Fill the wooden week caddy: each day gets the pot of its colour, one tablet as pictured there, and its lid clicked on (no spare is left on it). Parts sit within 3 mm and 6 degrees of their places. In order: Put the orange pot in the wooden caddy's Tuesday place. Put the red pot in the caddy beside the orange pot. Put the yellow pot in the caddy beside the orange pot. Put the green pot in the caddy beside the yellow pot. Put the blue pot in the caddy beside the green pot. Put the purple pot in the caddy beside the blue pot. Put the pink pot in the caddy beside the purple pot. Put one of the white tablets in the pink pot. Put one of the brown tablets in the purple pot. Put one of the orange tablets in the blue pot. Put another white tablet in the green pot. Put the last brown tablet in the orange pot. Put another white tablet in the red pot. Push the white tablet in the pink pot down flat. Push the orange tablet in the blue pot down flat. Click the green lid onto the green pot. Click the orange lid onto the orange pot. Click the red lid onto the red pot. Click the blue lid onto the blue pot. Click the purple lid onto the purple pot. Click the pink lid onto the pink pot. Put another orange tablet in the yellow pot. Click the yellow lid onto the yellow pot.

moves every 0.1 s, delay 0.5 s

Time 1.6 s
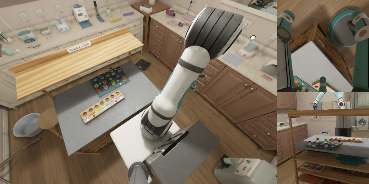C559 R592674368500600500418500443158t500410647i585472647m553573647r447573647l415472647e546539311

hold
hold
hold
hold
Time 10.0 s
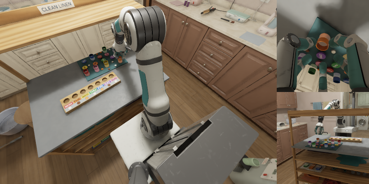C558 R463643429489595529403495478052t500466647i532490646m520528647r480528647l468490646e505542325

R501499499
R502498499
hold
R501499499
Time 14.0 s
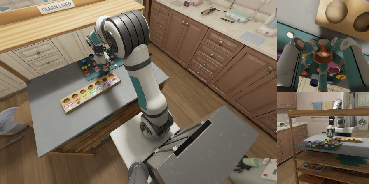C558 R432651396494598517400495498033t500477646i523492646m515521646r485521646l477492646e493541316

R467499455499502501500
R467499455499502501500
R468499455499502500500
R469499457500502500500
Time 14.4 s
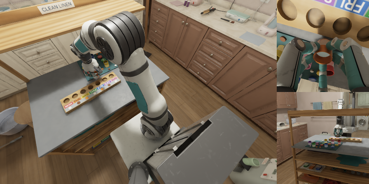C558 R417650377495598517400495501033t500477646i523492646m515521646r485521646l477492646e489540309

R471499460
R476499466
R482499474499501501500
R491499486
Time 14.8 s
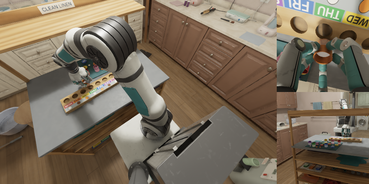C558 R404650360495598517400495504033t500477646i523492646m515521646r485521646l477492646e485541304

hold
Ri489505495m493489494r506489495
hold
hold
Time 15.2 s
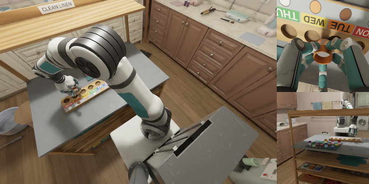C558 R391650342496598517400495506033t500477646i523492646m515521646r485521646l477492646e478543299

hold
hold
hold
hold
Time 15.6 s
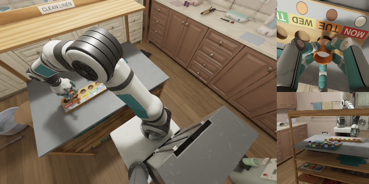C558 R389650340496599517400494507033t500477646i524493646m515521646r485521646l477492646e478543299

R502502500
R502506499499500500500
R502509499
R502509500
hold
R501500500m494489494r507490495l510505495
hold
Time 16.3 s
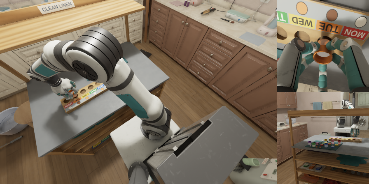C558 R389652339496599516400494507033t500477646i524493646m515521646r485521646l477492646e478543299

hold
R501502500t500505498i494502498m497494498r503495498l505502498
R501505500t500499500i499500500m499500500r500499500l500499500
R501504500i501500500m500501500r499500500
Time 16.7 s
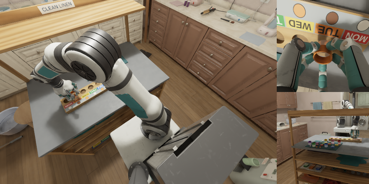C558 R389655339496599516400495507033t500477646i524493646m515521646r485521646l477492646e477544299

R502502500r499500500l499500500
Rt500500499i501500499m501500499r500501499
Rt500499500m501501500r499501500l499500500
R501496499t500494500i505499500m503504500r497504500l495499500
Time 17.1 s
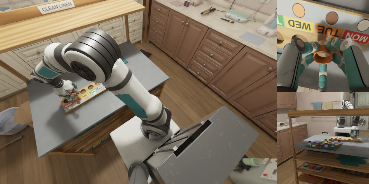C558 R389656340496599516400494507035t500476647i524492647m515521647r485522647l476492646e476545300

R501493499t500490500i508497500m505507500r495507500l492498500
R501486500t500492500i507498500m504505500r496505500
R501480500m502502500r498503500l496499500
R501480500r500500501
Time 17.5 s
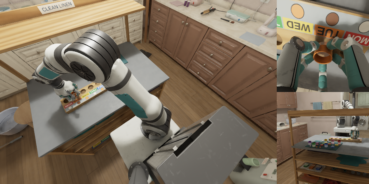C558 R389657340496599516400494507038t500475646i525492646m516523646r484523646l475492647e476545300

R502485502r501500500
R503491512
R505494525500499501500
R506497537501499503500
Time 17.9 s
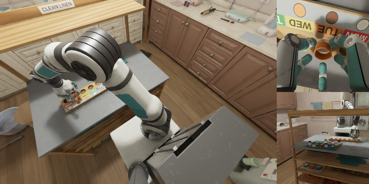C558 R389652340495599516400494507053t500466647i533490646m520528646r479528646l468490647e478543299

R507500545501499504500
R508502551501499504500
R508503554501498504500
R507502556501498504500
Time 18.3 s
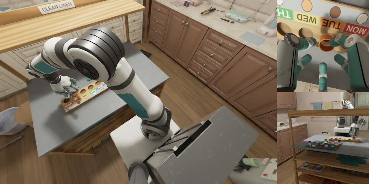C558 R390647345495599516400494506053t500465647i533490646m520528646r480528647l467490647e479543301

R508503555501499504500
R507503552501499504500
R507503547501499504500
R505503539501499504500
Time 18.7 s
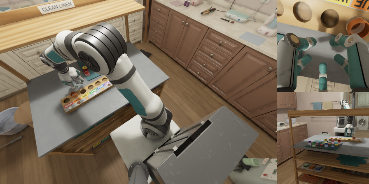C558 R392648366489598516401488504053t500465647i533490646m520528646r480528647l467490647e480545308

R504502529
R503500516
hold
hold
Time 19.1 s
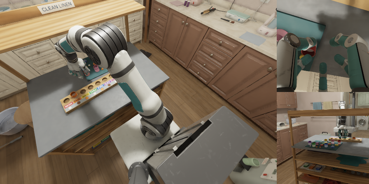C558 R395650388484597517401483502053t500465647i533490646m520528646r480528647l467490647e479550318

hold
hold
R501509499t500502500i499500500m499499500r500498500l502500500
R500518498499500500500t500505500i496501500m497496500r502496500l505501500
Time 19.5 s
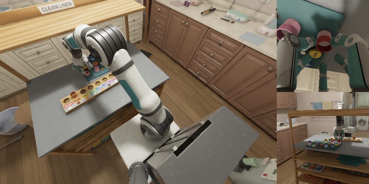C558 R395651396482597517402481501053t500465647i533490646m520528646r480528647l467490647e478553322

R500520498t500505500
R501515499t500505500i496501500m497496500r503496500l505502500
R502508499500499500500t500505500i496501500m497496500r503496500l505502500
Rt500505500i496501500m497496500r503496500l505502500
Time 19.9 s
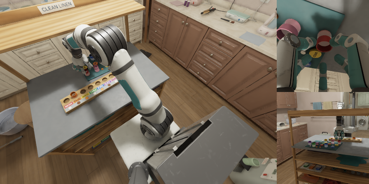C558 R395652396481597517402481502052t500466647i533490646m520528646r480528647l467490647e478553322

Rt500505500i496501500m497496500r503496500l505502500
R501498500t500501500i496501500m497496500r501500500l505502500
R501495499i496501501m500500499l501500500
R500492498t500503499i499500500m498497499r502497499l503501499
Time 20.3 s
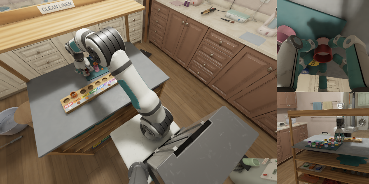C558 R395659395482597516402481501040t500472647i529491646m517523647r483523647l473491647e476555324

R497489488t500507497i495502497m495494496r505492496l508502496
R492488477t500508497i492503496m493491496r506490496l511503495
R487486465500499500500i492503496l510503495
R485487458r506492496
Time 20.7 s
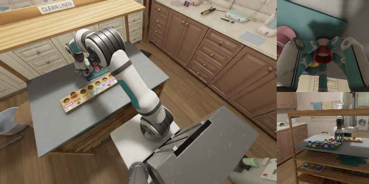C558 R395659395482597516402481501037t500474647i525492647m516521647r484523647l476492648e476555324

R483487452499498500500i492502496m494492496
R483488449499498500500t500508497l509504496
R483489447i491502496
R484491446500498500500m493491495
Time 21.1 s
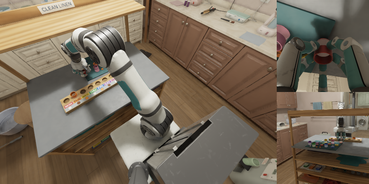C558 R392654386482597516402481500034t500475647i525492646m515520647r485521647l477492647e477552319

R486494446i491503496r506491496l510503495
R487496446499498500500t500508496
R491500449
R494502454499498500500
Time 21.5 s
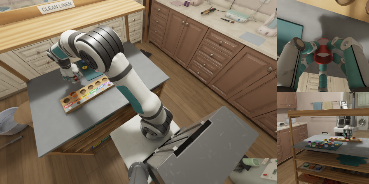C558 R384649365481597515402481499034t500476647i525492646m515520647r485521647l477493647e476547309

R499505462i490503495r506491495l510504495
R503506471m492491494
R504504484l511504495
R502501494m492491495
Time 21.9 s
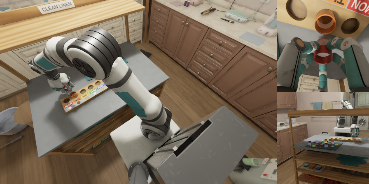C558 R378648343481597515402482496034t500476647i525492646m515520647r485521647l477493647e476545301

hold
hold
R501502501499500497500
R500505502499500496500
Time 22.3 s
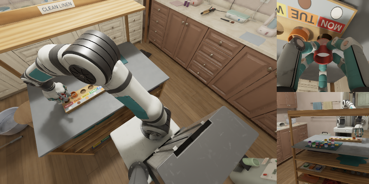C558 R377651330481597514402482495034t500476647i525492646m515520646r485521647l477493647e477543296

R500508501499500497500
R501508500t500509496i489503495m492490494r507490495
R502505500l512504494
hold
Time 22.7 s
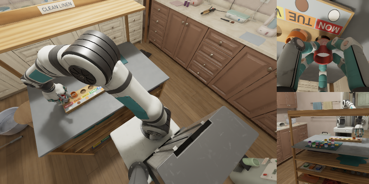C558 R377651330483598513402483495034t500476647i525492646m515520647r485521647l477493647e476544297

hold
hold
R501502500t500505498i494501497m496495497r504495497l506502497
R501504500t500499500i499500500m500499500r500499500l501500500
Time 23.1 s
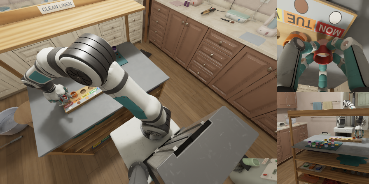C558 R377655330486598512401486495034t500476647i524492646m515520646r485521647l477493647e473546297

R501504500i501500500m500501500r500501500l499500500
R502502499m500501500r500501500
Rt500499500i501500500m500501500r500501500l499500500
R501499500m501501500r499501500
R501496500t500495500i504498500m503504500r497504500l495498500
